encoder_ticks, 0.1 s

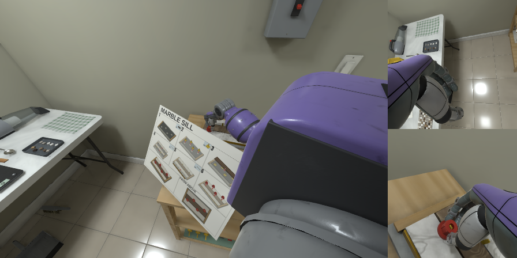R joints 20 45 20 88 30 -66 21, 438 -564 45, 0 0 -100, 81 -58 0, 14, tips 8 33 123, 25 63 125, 6 62 125, -10 43 55. L joints 137 20 -60 21 68 -116 -28, 559 292 503, -37 21 -91, -79 44 42, 30, tips 15 -24 125, 23 -69 125, 6 -69 125, -10 -40 66. Torso joints 472. Base. Head -49 41. Camera 122 -63 549, 50 -56 -66, -75 -66 0
2274,2555,2273,3049,2388,1293,2291,14,8,33,123,25,63,125,6,62,125,-10,43,55,3604,2280,1361,2292,2822,732,1735,30,15,-24,125,23,-69,125,6,-69,125,-10,-40,66,472,0,0,2048,1496,2518

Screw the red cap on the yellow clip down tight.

2261,2599,2270,3005,2543,1344,2099,16,9,33,123,25,64,125,6,62,124,-10,43,56,3606,2279,1361,2288,2821,732,1733,30,15,-24,125,23,-69,125,6,-69,126,-10,-40,66,472,0,0,2048,1497,2518
